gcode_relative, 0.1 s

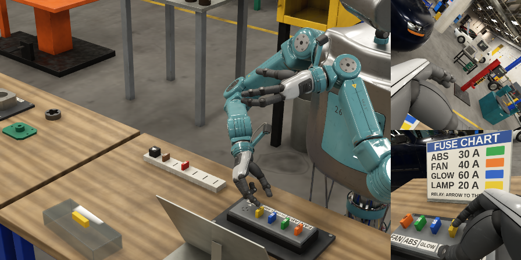R 413 -51 85, -17 75 -65, 98 22 0, 24, tips 15 20 124, 14 74 126, 6 43 74. L 476 -42 442, 51 -85 -10, -84 -52 15, 96, tips 15 12 123, 21 -106 124, 4 -106 125. Base. Camera 1403 937 1035, -54 -70 -47, -79 61 0

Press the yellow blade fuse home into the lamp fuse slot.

T1 G91 G1 X2.1 Y-19.7 Z7.0 A-1.0 B0.5 C-3.8 S22.5
T1 M100 (index) 2.7 1.9 -0.2
